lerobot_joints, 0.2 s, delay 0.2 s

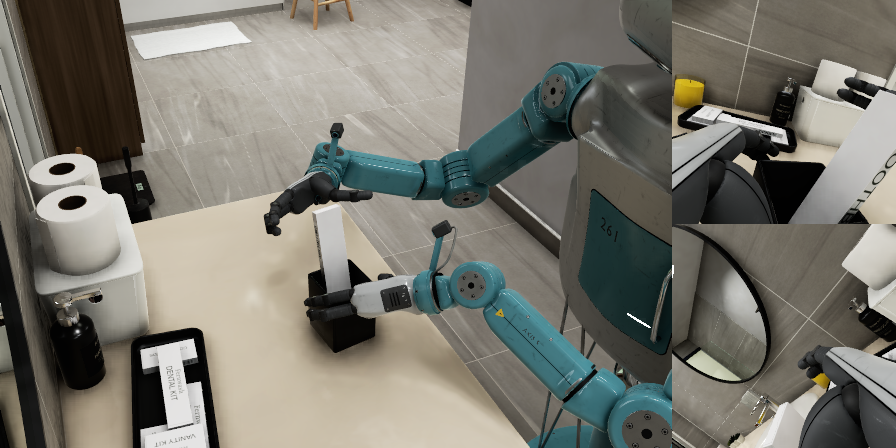R joints 26 33 8 90 119 -65 24, 534 -253 206, -11 98 14, 99 12 -2, 96, tips 14 -36 107, 21 130 107, 4 130 108. L joints 47 -1 -61 95 -3 -54 105, 527 -187 93, 17 -84 -52, -98 -18 -3, 96, tips 15 21 117, 21 -115 119, 3 -116 120. Torso joints 222. Camera 866 615 812, -31 -77 -56, -92 38 -1
{"right_j1.pos": 26.4, "right_j2.pos": 33.4, "right_j3.pos": 7.6, "right_j4.pos": 90.5, "right_j5.pos": 118.9, "right_j6.pos": -65.3, "right_j7.pos": 24.2, "right_grip.pos": 100, "right_thumb_x.pos": 14.4, "right_thumb_y.pos": -35.9, "right_thumb_z.pos": 106.8, "right_index_x.pos": 21.1, "right_index_y.pos": 129.7, "right_index_z.pos": 107.0, "right_middle_x.pos": 3.9, "right_middle_y.pos": 129.9, "right_middle_z.pos": 108.2, "left_j1.pos": 47.4, "left_j2.pos": -1.1, "left_j3.pos": -60.6, "left_j4.pos": 95.1, "left_j5.pos": -3.3, "left_j6.pos": -54.1, "left_j7.pos": 104.7, "left_grip.pos": 100, "left_thumb_x.pos": 14.9, "left_thumb_y.pos": 21.2, "left_thumb_z.pos": 117.3, "left_index_x.pos": 21.1, "left_index_y.pos": -114.9, "left_index_z.pos": 118.8, "left_middle_x.pos": 3.5, "left_middle_y.pos": -116.1, "left_middle_z.pos": 119.9, "t1.pos": 222.5}

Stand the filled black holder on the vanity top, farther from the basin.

{"right_j1.pos": 26.9, "right_j2.pos": 35.4, "right_j3.pos": 5.5, "right_j4.pos": 90.5, "right_j5.pos": 114.9, "right_j6.pos": -66.1, "right_j7.pos": 21.2, "right_grip.pos": 100, "right_thumb_x.pos": 15.0, "right_thumb_y.pos": -23.5, "right_thumb_z.pos": 116.4, "right_index_x.pos": 21.0, "right_index_y.pos": 115.5, "right_index_z.pos": 118.3, "right_middle_x.pos": 3.9, "right_middle_y.pos": 116.3, "right_middle_z.pos": 119.4, "left_j1.pos": 47.1, "left_j2.pos": 3.0, "left_j3.pos": -59.7, "left_j4.pos": 101.6, "left_j5.pos": -0.9, "left_j6.pos": -56.8, "left_j7.pos": 103.9, "left_grip.pos": 100, "left_thumb_x.pos": 15.9, "left_thumb_y.pos": 22.3, "left_thumb_z.pos": 117.3, "left_index_x.pos": 21.2, "left_index_y.pos": -115.2, "left_index_z.pos": 119.0, "left_middle_x.pos": 3.6, "left_middle_y.pos": -116.2, "left_middle_z.pos": 119.9, "t1.pos": 222.4}
